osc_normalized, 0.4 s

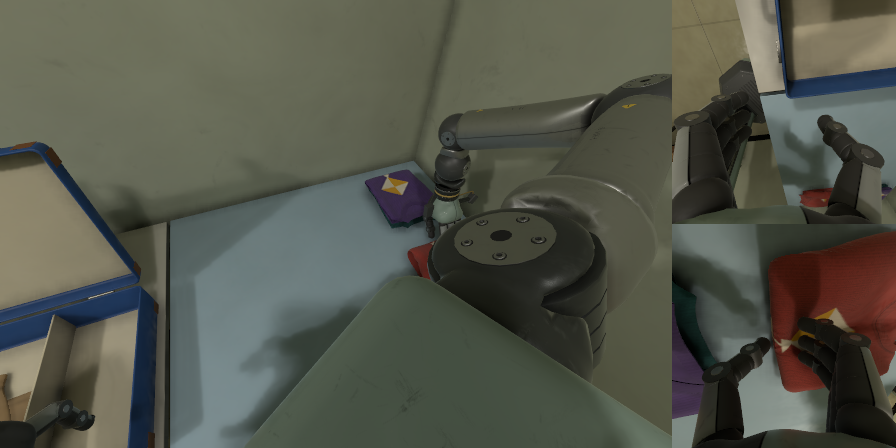R 220 -625 795, -17 8 -98, -88 43 19, 32, tips 0 -25 145, 23 24 146, 0 24 147, -23 24 146. L 368 166 942, 0 -9 -100, 78 -62 6, 79, tips 0 50 145, 23 -47 146, 0 -47 146, -23 -47 147. Base. Head -49 49. Camera 104 -60 1430, 43 -49 -75, -75 -66 0

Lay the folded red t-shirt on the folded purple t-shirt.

[0.001, -0.002, -0.028, 0.000, 0.000, 0.000, 0.50, 0.000, 0.000, 0.000, 0.000, 0.000, 0.000, 0.000, 0.000, 0.000, 0.000, 0.000, 0.000, 0.000, 0.000, 0.000, 0.000, 0.000, 0.000, -0.26, 0.000, 0.000, 0.000, 0.000, 0.000, 0.000, 0.000, 0.000, 0.000, 0.000, 0.000, 0.000, 0.000, 0.000, 0.000, 0.000, 0.000]
